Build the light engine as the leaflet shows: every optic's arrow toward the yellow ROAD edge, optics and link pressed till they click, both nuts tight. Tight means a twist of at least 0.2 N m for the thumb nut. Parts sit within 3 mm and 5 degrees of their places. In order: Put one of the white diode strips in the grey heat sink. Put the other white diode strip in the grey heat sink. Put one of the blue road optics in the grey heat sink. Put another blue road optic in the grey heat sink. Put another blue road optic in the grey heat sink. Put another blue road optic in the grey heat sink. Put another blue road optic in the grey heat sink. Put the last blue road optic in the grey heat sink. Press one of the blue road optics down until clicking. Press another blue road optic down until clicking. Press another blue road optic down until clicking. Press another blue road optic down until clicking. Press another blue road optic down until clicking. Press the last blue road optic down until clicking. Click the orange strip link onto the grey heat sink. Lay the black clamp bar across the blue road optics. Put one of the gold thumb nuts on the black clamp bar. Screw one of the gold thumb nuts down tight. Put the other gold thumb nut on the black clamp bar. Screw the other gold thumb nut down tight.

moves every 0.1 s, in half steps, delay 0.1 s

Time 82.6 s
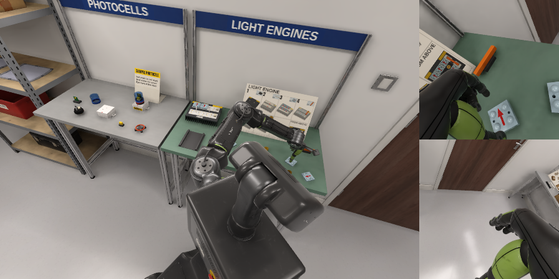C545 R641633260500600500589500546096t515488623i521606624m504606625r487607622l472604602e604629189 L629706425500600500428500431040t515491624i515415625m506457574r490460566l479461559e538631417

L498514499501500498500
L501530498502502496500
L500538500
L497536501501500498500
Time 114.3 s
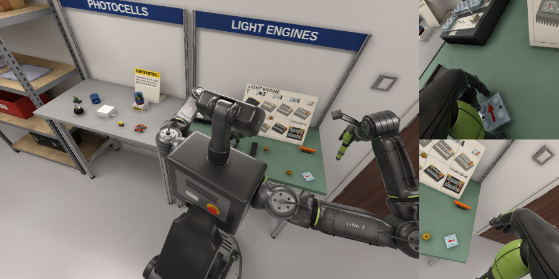C545 R631634374500600500554500584096t515488623i521606624m504606625r487607622l472604602e634629295 L544716458500600501563501422041t515492624i515415625m506456574r490460566l479461559e493639456

L497498501496500498500t500495500
Lt500495500
Lt500496500i500505500
Lt500496500i500505500
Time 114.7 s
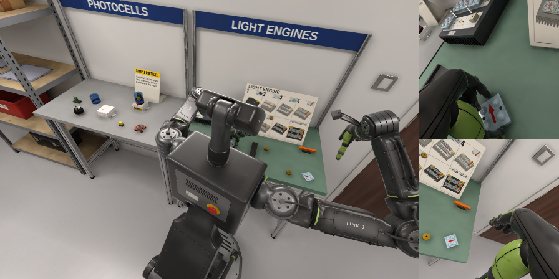C545 R630634374500600500554500584096t515488623i521606624m504606625r487607622l472604602e634629295 L544716459500600500563500422034t515487624i515419625m506456574r490460566l479461559e492639456

L497500497i500505500
Lt500496500i500505500
Li500501500
Lt500498500i500503500
Lt501494499i501507499m500500498r500500498l500499499
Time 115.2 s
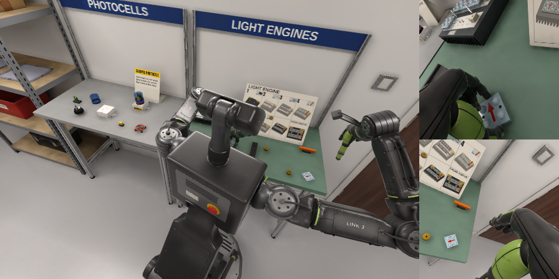C545 R631634374500600500554500584096t515488623i521606624m504606625r487607622l472604602e634629295 L544716458500600500563500422030t515484624i515421625m506456574r490460566l479461559e492639456

Lt501490499i501512499m500500497r500500497l501500497
Lm500500497
L498500499t500490499i501512499m500500497r500500497l501500497
Lm500500497r500500497
L498498499m500500497l500500498
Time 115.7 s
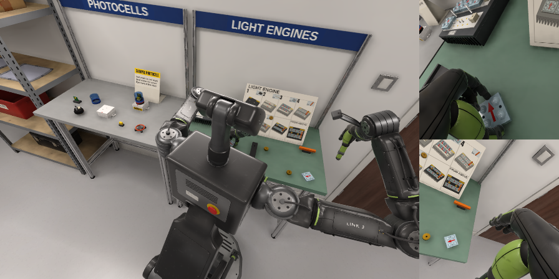C545 R630634374500600500554500584096t515488623i521606624m504606625r487607622l472604602e634629295 L544716458500600500563500422028t515483624i515422625m506456570r490460562l479461556e492639456

L498484499m500500497r500500497l500500498
L496466500
L486444513500506500500t501489498m500500497r500499497l500499498e474458504
L471434531498516499500
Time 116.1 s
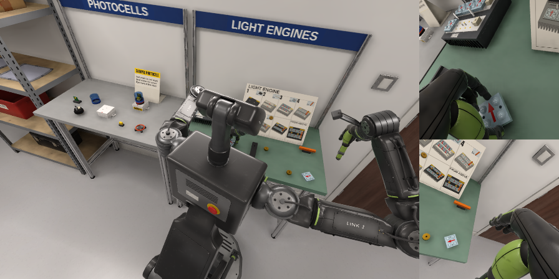C545 R631634374500600500554500584096t515488623i521606624m504606625r487607622l472604602e634630295 L543710460500600500562499421028t515483624i515423625m506456566r491460559l479461553e489634457

L451444558501528498500m500500497
L435460581501536498500m500499498r499499498l500499499
L427468589500540500500e385476505
L427468590500540500500e387478495
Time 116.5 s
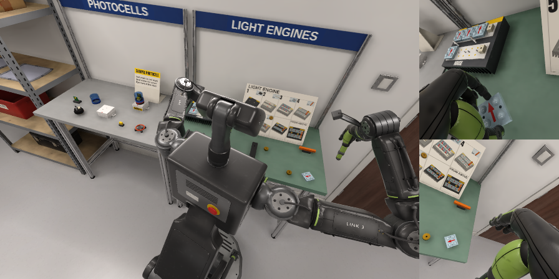C545 R630633375500600500554500584096t515488623i521606624m504606625r487607622l472604602e634629295 L531700475501600499540499408029t515483624i515423625m506455563r490459557l479459552e468627459

L429468589500540500500e390486488
L427470589503542499500r500498499l500499499e389500481
L427478590503542499500e399506476
L424488591502542501500
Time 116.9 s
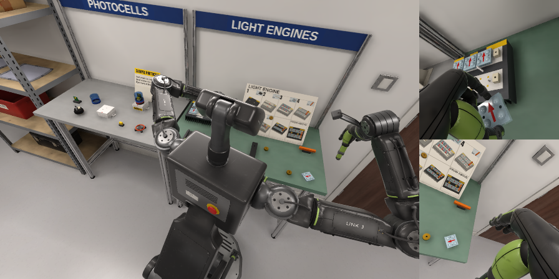C545 R630633374500600500554500584096t515488623i521606624m504606625r487607622l472604602e634630295 L517695493501600499514499401029t515483624i515423625m506455563r490458556l478459551e449625456

L426494592503542499500
L428500587501540498500
L442504571501534498500
L458506552503526499500e482510492
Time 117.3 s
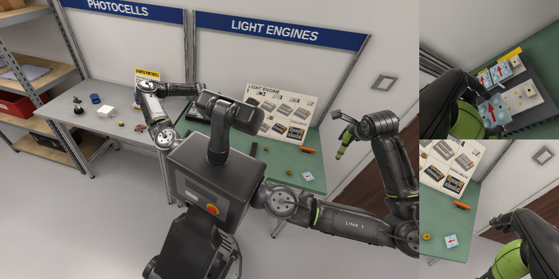C545 R630633375500600500554500584096t515488623i521606624m504606625r487607622l472604602e634630295 L500694514500600498481499402029t515483624i515423625m506455563r490457556l478458551e431630450

L477504527e494502498
hold
L499498497500500500500
hold
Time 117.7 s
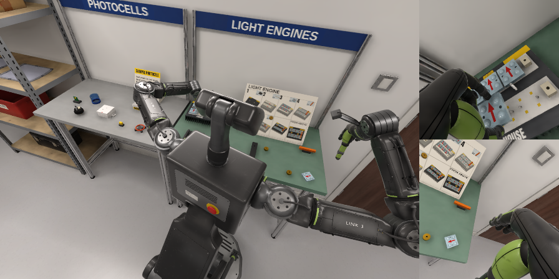C545 R630633375500600500554500584096t515488623i521606624m504606625r487607622l472604602e634629295 L498695517500600499475499403029t515483624i515423625m506455563r490457556l478458551e430631449

hold
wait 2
L502498496
hold
hold
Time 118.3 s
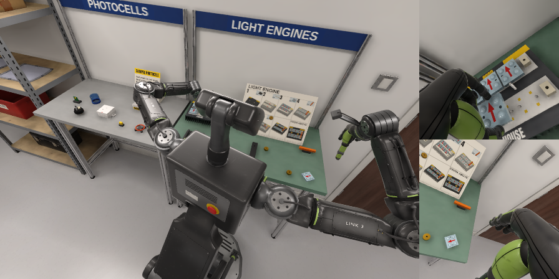C545 R630633375500600500554500584096t515488623i521606624m504606625r487607622l472604602e634629295 L498695517500600499475499403029t515483624i515423625m506455563r490457556l478458551e430631449

hold
L500504500501500503500
L502512501
L500522500501500503500
L499528497
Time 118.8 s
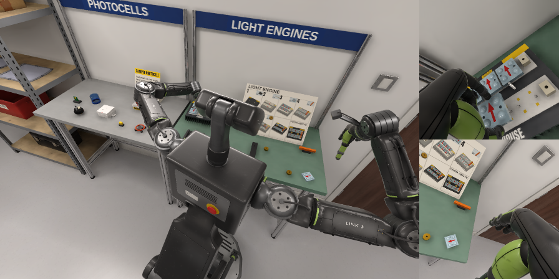C545 R630633375500600500554500584096t515488623i521606624m504606625r487607622l472604602e634629295 L498697517499600499475499403029t515483624i515423625m506455563r490457556l478458551e431631450

L499524497
L499514497
L498512499
L499512497
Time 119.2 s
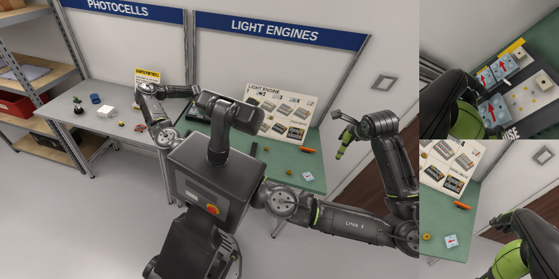C545 R630633375500600500554500584096t515488623i521606624m504606625r487607622l472604602e634629295 L498703517498600500475499403029t515483624i515423625m506455563r490457556l478458551e432633451

hold
hold
L500498500
hold
Lt500492499i501508499
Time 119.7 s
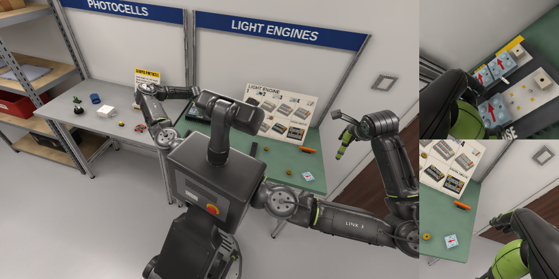C545 R630633375500600500554500584096t515488623i521606624m504606625r487607622l472604602e634629295 L498704517498600500475499403029t515483624i515423625m506455563r490457556l478458551e432633451

Lt500497500i500503500
Lt500501500i500499500
Lt500503500i500496500
Lt500504500i500495500
hold
Li500499500m500501502r500501502l500501501
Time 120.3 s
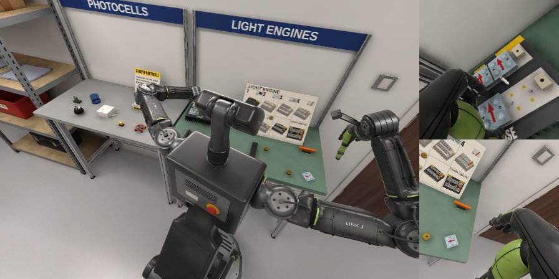C545 R630633375500600500554500584096t515488623i521606624m504606625r487607622l472604602e634629295 L498704518498600500475499403036t515487624i515418626m506455563r490457556l478458551e432633451

Lm500501506r500502504l500502504
L499494497m500502507r500503505l501502506
L499482497m500501507r500501506l500500504
L497464497m500500505l501500502
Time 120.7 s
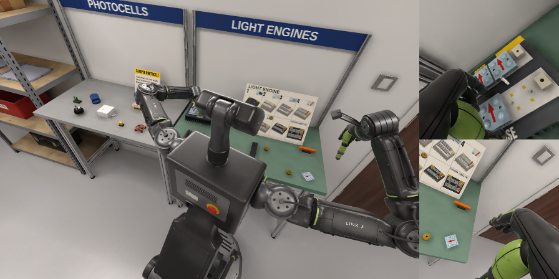C545 R630633375500600500554500584096t515488623i521606624m504606625r487607622l472604602e634629295 L498703517498600500475499403035t515488624i515418625m506457569r490460560l478460555e432633451

L497438486m500499504r500499504l500500502e487478490
L497418471r500500502e478474484
L493410449m500500501r500500502l500500502e466480477
L489410430e458486471
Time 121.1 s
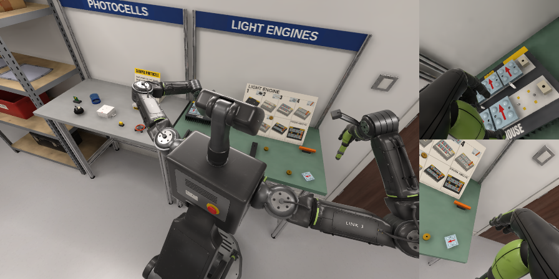C545 R630633375500600500554500584096t515488623i521606624m504606625r487607622l472604602e634630295 L498690513498600500475500403036t515488624i515418625m506456574r490459565l478460558e428630449

L487410423r500501501l501500501e457488469
L488410421498500499500e462492471
L489410419498500499500e470492474
L488410421l500501501e475492478
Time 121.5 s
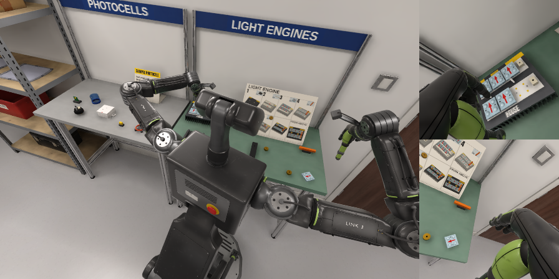C545 R630633374500600500554500584096t515488623i521606624m504606625r487607622l472604602e634630295 L495670497499600500475500403036t515488624i515418625m506457574r490460566l479460559e419627442

L488410421e480488481
L489412419498500499500e484484482
L489412419e491478485
L487412423
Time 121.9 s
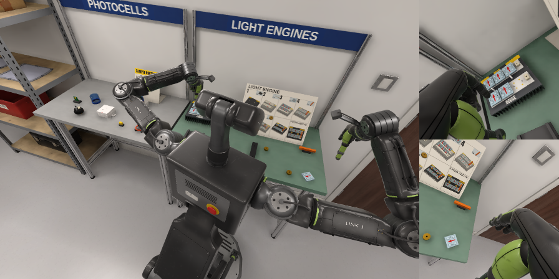C545 R630633375500600500554500584096t515488623i521606624m504606625r487607622l472604602e634630295 L493651480500600501476501403036t515488624i515418625m506457574r490460566l478461559e415625437

L491426435
L493444451
L496470474
L499490491
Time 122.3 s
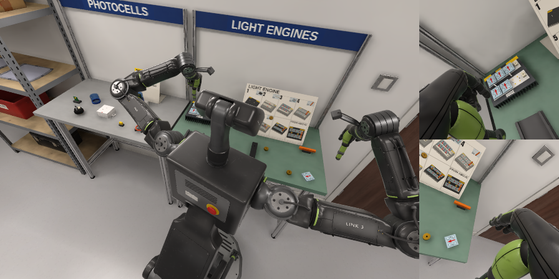C545 R630633374500600500554500584096t515488623i521606624m504606625r487607622l472604602e634629295 L491637467500600500476500403036t515488624i515418625m506457574r490460566l478461559e414620435

hold
hold
L498498499
hold
hold
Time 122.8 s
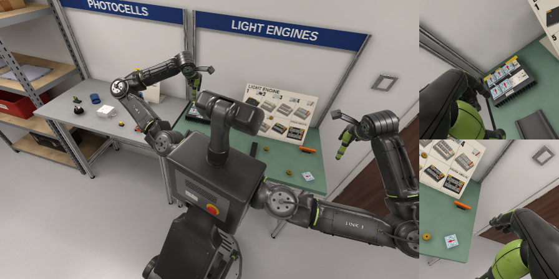C545 R630633374500600500554500584096t515488623i521606624m504606625r487607622l472604602e634630295 L491637467500600500476500403036t515488624i515418625m506457574r490460566l478461559e415620435

L498498499
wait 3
Ri499500500m500493500r500499500 L498498499
Ri497500500m500467494r500480501l501492504
Ri495500500m501444473r501448487l503463506
Ri495500500m502448456r502437457l507439486
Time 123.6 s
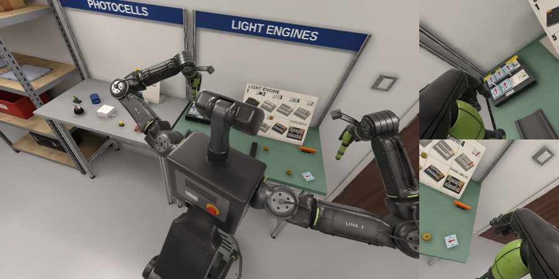C545 R630633374500600500554500584086t515488623i518605624m505573618r488584622l473593607e634630295 L491637467500600500476500403036t515488624i515418625m506457574r490460566l478461559e414620435

Rm502471460r502457447l506445457
Rm501491477r502485460l505472453
Rm501497492r501498486l501496471
Rm500500495r500500498l500501491
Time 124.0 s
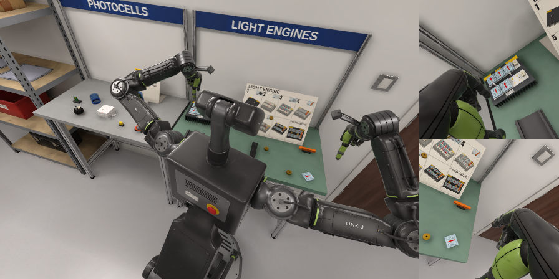C545 R630633374500600500554500584072t515488623i515605624m506543578r490540569l479538563e634630295 L491637467500600500476500403036t515488624i515418625m506457574r490460566l478461559e414620435

Rm500500496r500500498l500501497
Rr500500498l500500498
R500500500500498500500t500504501i500492501r500500497
R502516505500482500500t500512502i500483502
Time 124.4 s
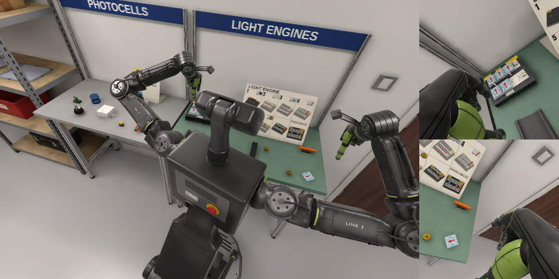C545 R630633374500600500554500584072t515488623i515605624m506543574r490540568l479539560e634630295 L491637467500600500476500403036t515488624i515418625m506457574r490460566l478461559e414620435

R505536513500464500500t500511501i500484501
R510550517500452500500t500513500i500488500
R511556520500444500500t500510500i500495500
R512560523503442499500t500503500i500495500r500500499 L500498500
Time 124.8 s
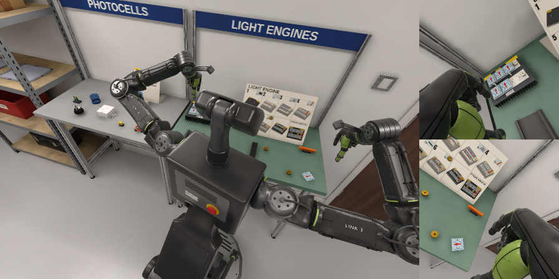C545 R632644378500600499522501598046t515504624i515586625m506543574r490540567l479539559e633634291 L491637467500600500476500403036t515488624i515418625m506457574r490460566l478461559e414620435

R511562524503442499500t500513500i501486499m500500498r500500497l500500498
R512560523502440501500t500503500i500496500m500501500r500500499l501500500
R510560522500440500500i500504500l500500501
R509560524501440498500m500500501r500500501
